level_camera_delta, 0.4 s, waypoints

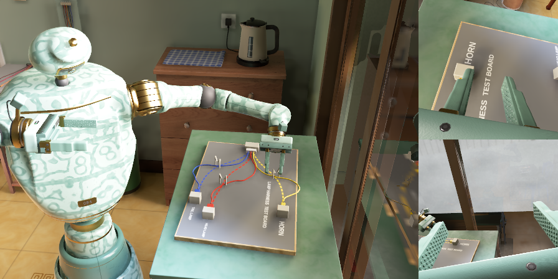R -276 489 836, 100 7 6, 7 -10 -99, 110. L 221 875 1240, -13 65 -75, -98 2 18, 37. Base. Camera 1043, 0 52 86, 100 0 0

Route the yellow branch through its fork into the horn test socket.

done
